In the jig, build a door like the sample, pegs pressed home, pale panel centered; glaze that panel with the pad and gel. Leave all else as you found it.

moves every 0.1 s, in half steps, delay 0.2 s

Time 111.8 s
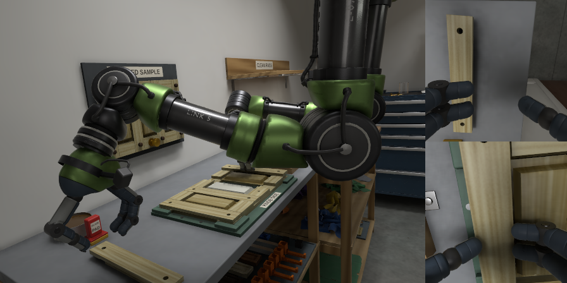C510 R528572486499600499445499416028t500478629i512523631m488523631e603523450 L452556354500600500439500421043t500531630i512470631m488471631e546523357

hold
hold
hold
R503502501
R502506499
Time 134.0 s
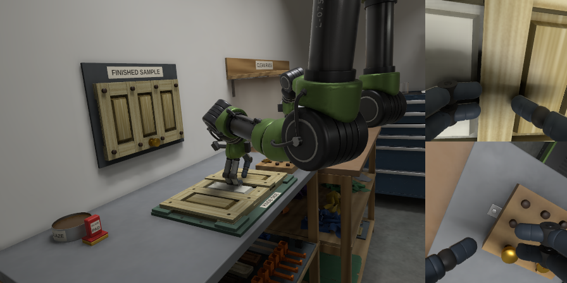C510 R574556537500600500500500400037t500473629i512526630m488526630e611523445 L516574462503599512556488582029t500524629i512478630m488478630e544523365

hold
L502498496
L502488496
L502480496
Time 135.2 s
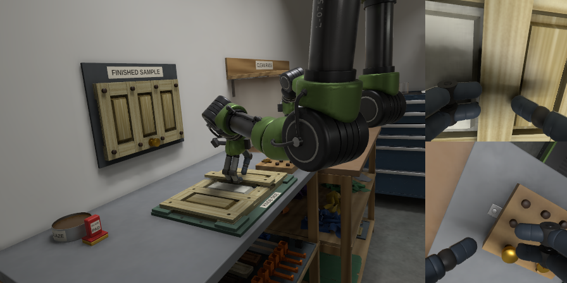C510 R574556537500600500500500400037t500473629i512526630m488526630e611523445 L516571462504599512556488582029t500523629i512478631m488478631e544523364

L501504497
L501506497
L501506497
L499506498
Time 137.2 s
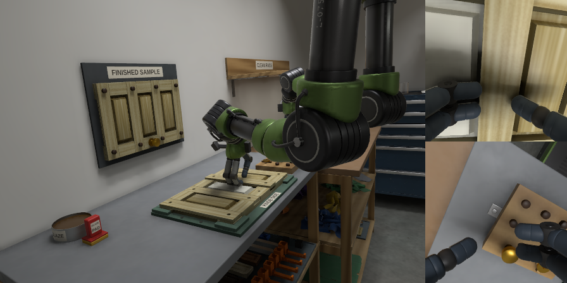C510 R574556537500600500500500400037t500473629i512526630m488526630e611523445 L516574462504599513555487583029t500524629i512478630m488478630e544523364

hold
L501498497i500519491m500517494
hold
hold
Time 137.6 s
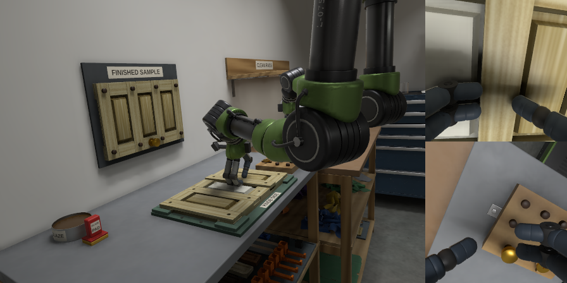C510 R574556537500600500500500400037t500473629i512526630m488526630e611523445 L516574462504599512555488583029t500524629i512478630m488478630e544523364

hold
hold
hold
L501490497501500502500
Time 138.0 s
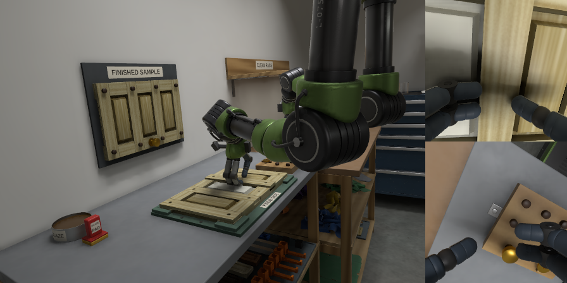C510 R574556537500600500500500400037t500473629i512526630m488526630e611523445 L516574462504599513555487583029t500524629i512478630m488478631e544523364

L499482498
L499480498
Lt500475483i500520489m500519492
hold
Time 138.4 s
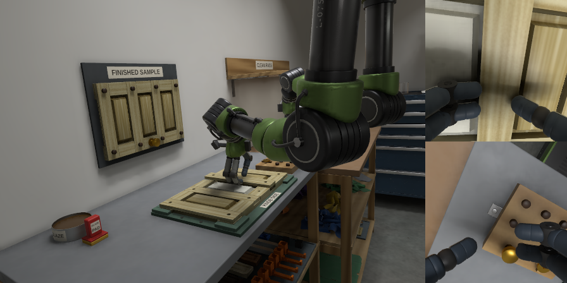C510 R574556537500600500500500400037t500473629i512526630m488526630e611523445 L516572462503599513555487583029t500523629i512478631m488478631e544523364

hold
hold
L503500501498500501500
L504502502496500501500
L503504501
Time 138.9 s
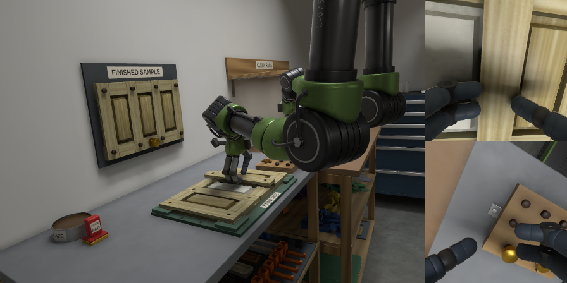C510 R574556537500600500500500400037t500473629i512526630m488526630e611523445 L516571462503599513555488583029t500523629i512478631m488478631e544523364

L499506496
L498506494498500501500
L499506496
L502504499
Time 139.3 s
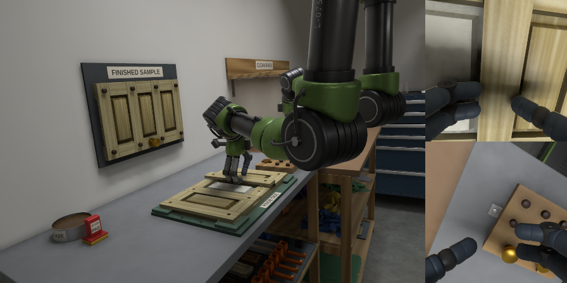C510 R574556537500600500500500400037t500473629i512526630m488526630e611523445 L516572462503599511555489583029t500523629i512478631m488478631e544523365

L504502502
L506502501
L506502498
L502500496
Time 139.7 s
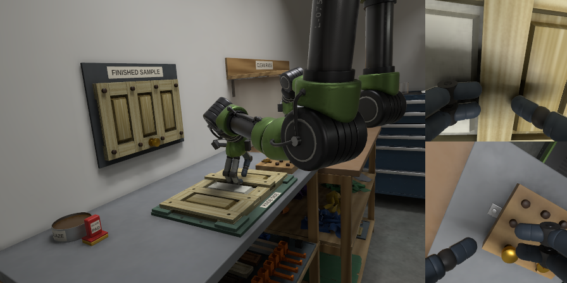C510 R574556537500600500500500400037t500473629i512526630m488526630e611523445 L516573462503599510555490583029t500523629i512478631m488478631e544523365

L501502494
L499502496
hold
hold
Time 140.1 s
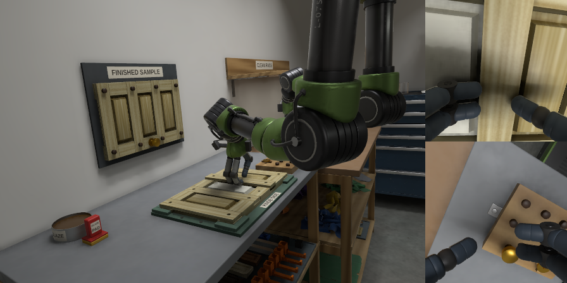C510 R574556537500600500500500400037t500473629i512526630m488526630e611523445 L516573462503599510555490583029t500523629i512478631m488478631e544523365

hold
L501500497
L502504499
L502508499
L502512499
L501512497
L500498500
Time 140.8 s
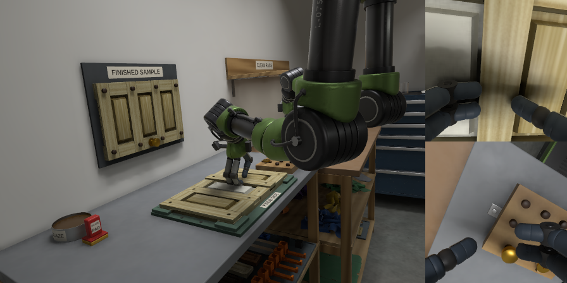C510 R574556537500600500500500400037t500473629i512526630m488526630e611523445 L516574462503599510555490583029t500524629i512478631m488478631e544523365

L501498497
hold
hold
hold
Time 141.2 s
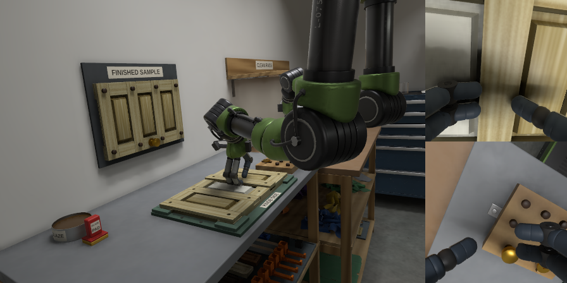C510 R574556537500600500500500400037t500473629i512526630m488526630e611523445 L516574462503599510555490583029t500524629i512478630m488478631e544523365

hold
L501498497
L501488497
L501480497502500499500
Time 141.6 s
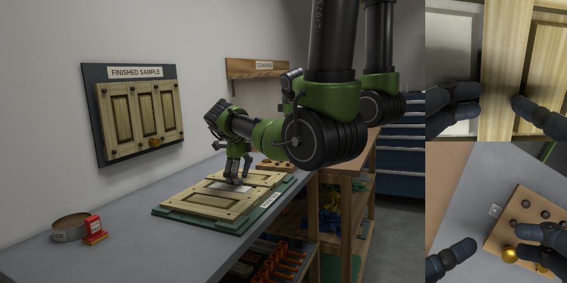C510 R574556537500600500500500400037t500473629i512526630m488526630e611523445 L516574462503599510555490583029t500524629i512478631m488478631e544523365

L501480497
hold
hold
hold
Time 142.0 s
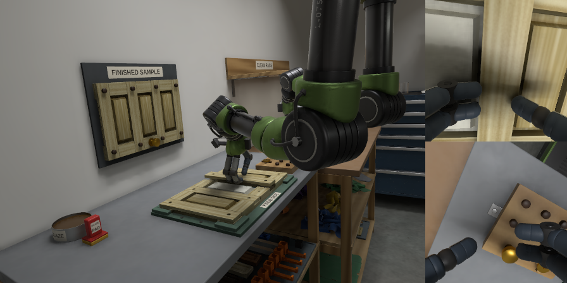C510 R574556537500600500500500400037t500473629i512526630m488526630e611523445 L516571462503599511555489583029t500524629i512478631m488478631e544523365

L499500498
L498502497
L498504497502498499500
L501504497
L502504499
L502504499500500500500
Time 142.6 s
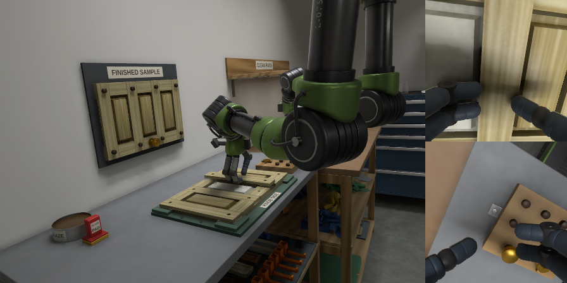C510 R574556537500600500500500400037t500473629i512526630m488526630e611523445 L516572462503599511554489583029t500524629i512478631m488478631e544523364

L501504502
L504502502t500476484i500520488m500519491
hold
L505500497
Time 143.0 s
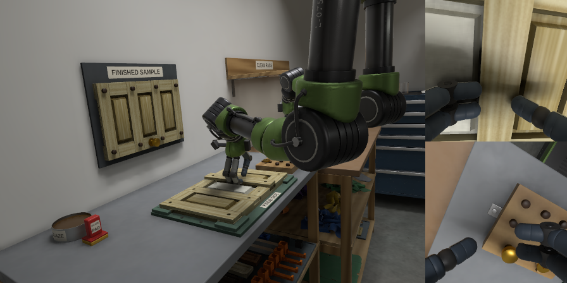C510 R574556537500600500500500400037t500473629i512526630m488526630e611523445 L516573462504599511554489583029t500524629i512478631m488478631e544523365

L502502496
hold
L499502496
hold
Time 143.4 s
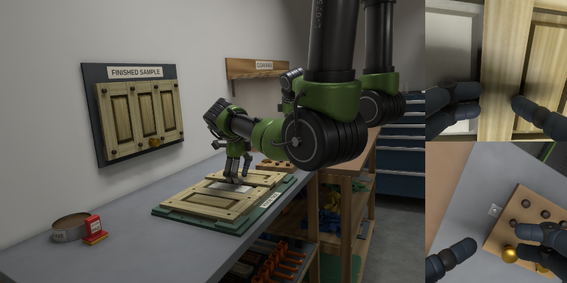C510 R574556537500600500500500400037t500473629i512526630m488526630e611523445 L516573462504599511554489583029t500524629i512478631m488478631e544523365

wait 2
L501502497
L501504497
L502508499
L502510499
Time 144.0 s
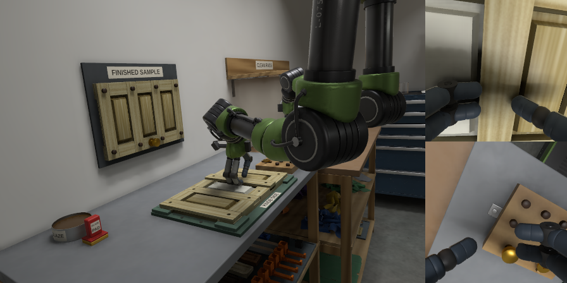C510 R574556537500600500500500400037t500473629i512526630m488526630e611523445 L516574462504599511555489583029t500524629i512478630m488478631e544523364

L502512499
hold
L500498500500500500500
L502498499i500519490m500517494
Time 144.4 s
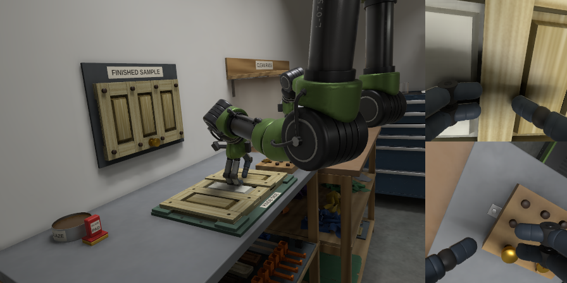C510 R574556537500600500500500400037t500473629i512526630m488526630e611523445 L516574462503599511554489583029t500524629i512478630m488478630e544523365

hold
hold
hold
hold
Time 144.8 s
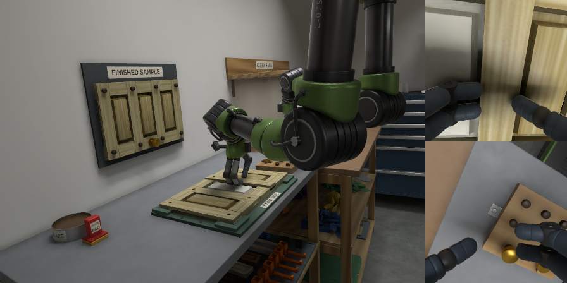C510 R574556537500600500500500400037t500473629i512526630m488526630e611523445 L516574462503599510555490583029t500524629i512478630m488478630e544523365

L501488497502500499500
L499478496
L501478497
hold
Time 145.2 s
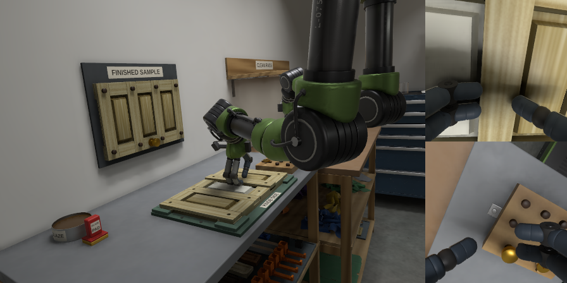C510 R574556537500600500500500400037t500473629i512526630m488526630e611523445 L516574462503599510555489583029t500524629i512478630m488478631e544523365

hold
L501496497
hold
L501498497
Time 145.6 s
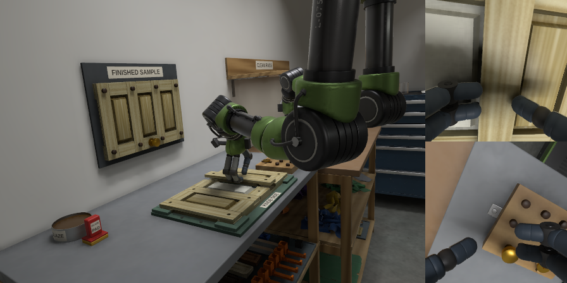C510 R574556537500600500500500400037t500473629i512526630m488526630e611523445 L516571462504599511555489583029t500524629i512478630m488478631e544523365

L503502501501500497500
L502504503502500496500
L500506500
L497506495
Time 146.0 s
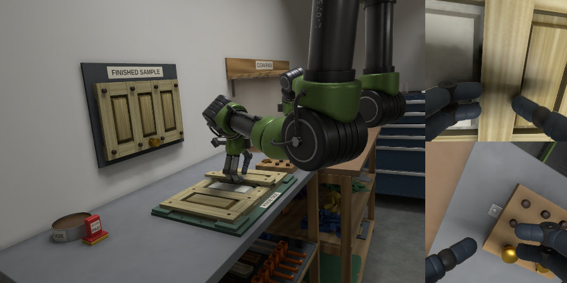C510 R574556537500600500500500400037t500473629i512526630m488526630e611523445 L516571462505599511554488583029t500524629i512478630m488478631e544523365

L497506492
L499506496
L502504499
L504502502
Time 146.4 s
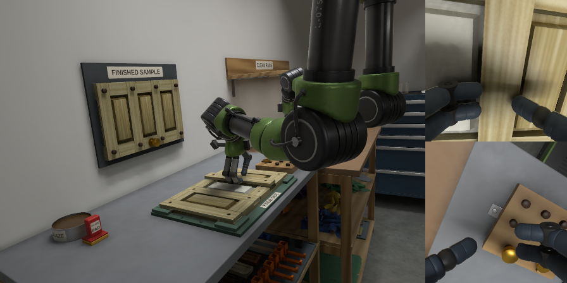C510 R574556537500600500500500400037t500473629i512526630m488526630e611523445 L516572462506599512554487583029t500524629i512478630m488478631e544523365

L504502499
L505502497
L502502496
L501502494
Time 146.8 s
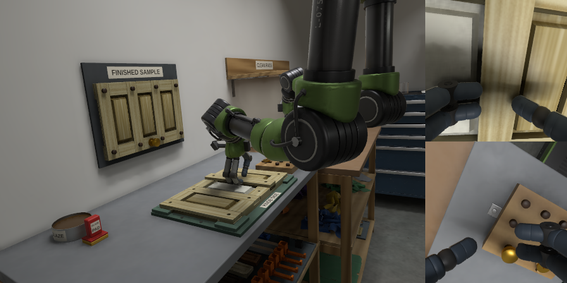C510 R574556537500600500500500400037t500473629i512526630m488526630e611523445 L516573462505599512554487583029t500524629i512478630m488478631e544523365

hold
hold
hold
L502502496
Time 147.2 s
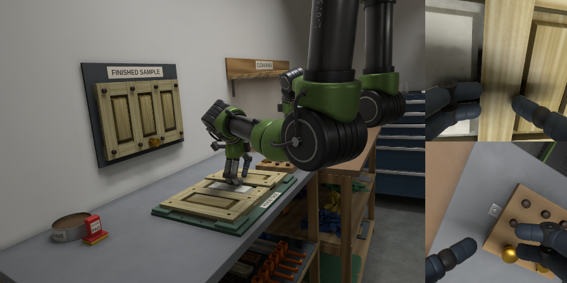C510 R574556537500600500500500400037t500473629i512526630m488526630e611523445 L516573462505599512554487583029t500524629i512478630m488478631e544523364

L501506497
L502510499
L502512499
L502514496
L501498497
hold
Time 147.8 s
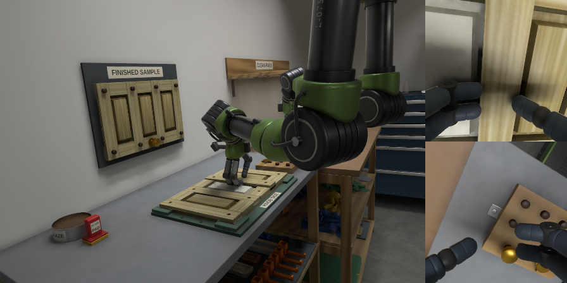C510 R574556537500600500500500400037t500473629i512526630m488526630e611523445 L516574462505599512554487583029t500524629i512478630m488478630e544523365

hold
hold
hold
hold
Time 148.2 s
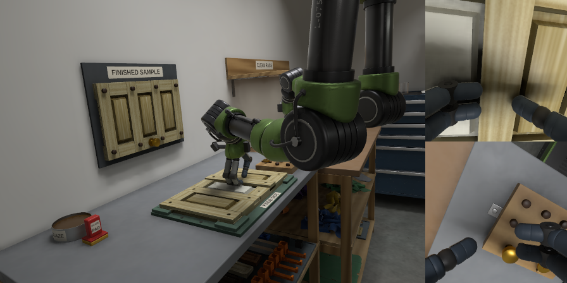C510 R574556537500600500500500400037t500473629i512526630m488526630e611523445 L516574462506599511554488583029t500524629i512478630m488478630e544523365

L503490498
L503480498501500502500
L503480498
hold
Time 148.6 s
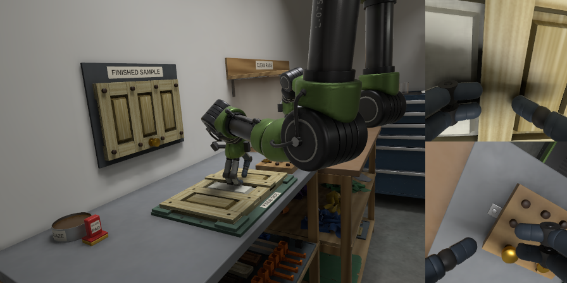C510 R574556537500600500500500400037t500473629i512526630m488526630e611523445 L516572462505599512554487583029t500524629i512478630m488478631e544523364

hold
hold
hold
L496504498
L496508498
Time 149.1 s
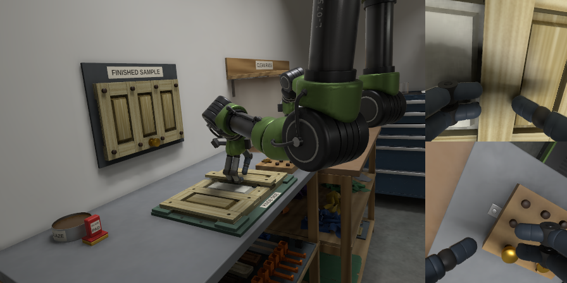C510 R574556537500600500500500400037t500473629i512526630m488526630e611523445 L516571462505599512555487583029t500524629i512478630m488478631e544523364

L496510498501500497500
L499506498
L502504499
L506502501
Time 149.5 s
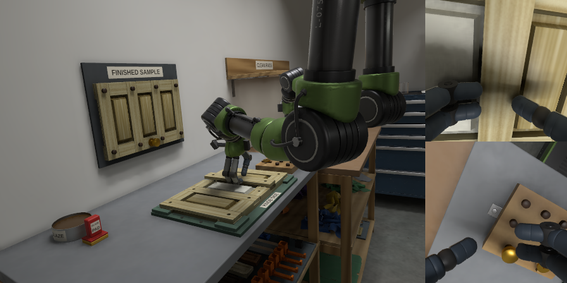C510 R574556537500600500500500400037t500473629i512526630m488526630e611523445 L515573462506599512554487583029t500524629i512478630m488478631e544523365

hold
L506504498
L502502496
L501502494
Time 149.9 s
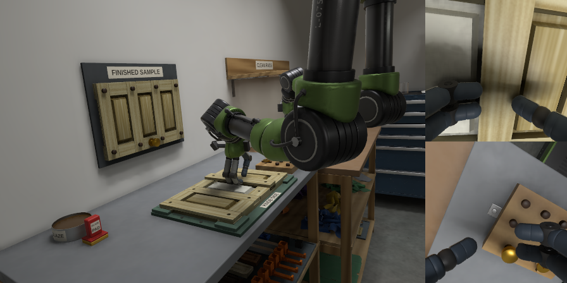C510 R574556537500600500500500400037t500473629i512526630m488526630e611523445 L516573462506599512554487583029t500524629i512478630m488478631e544523365

L499504496
hold
Lt500474483i500519490m500518492
hold
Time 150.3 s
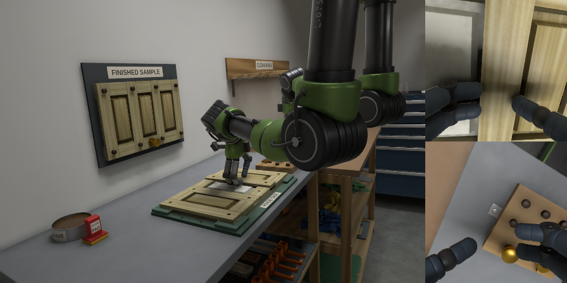C510 R574556537500600500500500400037t500473629i512526630m488526630e611523445 L516574462506599512554486583029t500524629i512478630m488478631e544523365

hold
Lt500486493i500510496m500509497
L499500498t500500499i500501500m500501500
Lt500502500i500499500m500499500
Lt500503500i500497500m500497500
L500498500t500503500i500496500m500496500
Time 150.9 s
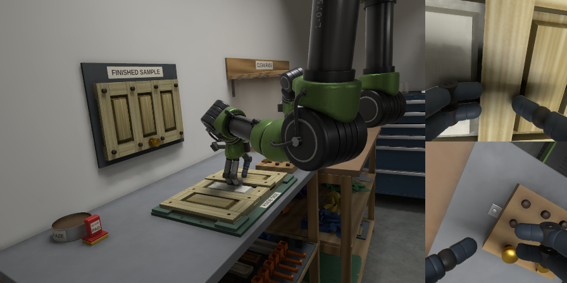C510 R574556537500600500500500400037t500473629i512526630m488526630e611523445 L516574462506599512554487583029t500524629i512479630m488479631e544523365

Lt500501500
L502494499m500496501
L501490497
L501482497
